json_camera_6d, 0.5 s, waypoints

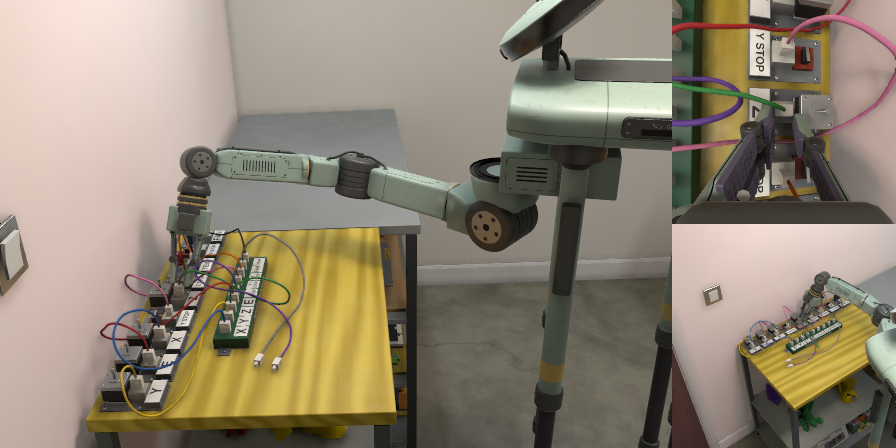R -329 112 1454, -15 99 0, -99 -15 -5, 19. Base. Camera 754, -5 -91 -42
{"arm": {"position": [-0.329, 0.112, 1.454], "rotation": [0.046, 0.010, -0.999, -0.988, -0.145, -0.047], "gripper": 0.019}, "base": [0.000, 0.000, 0.000]}

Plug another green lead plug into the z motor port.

{"arm": {"position": [-0.330, 0.122, 1.458], "rotation": [0.029, 0.097, -0.995, -0.991, -0.127, -0.042], "gripper": 0.000}, "base": [0.000, 0.000, 0.000]}
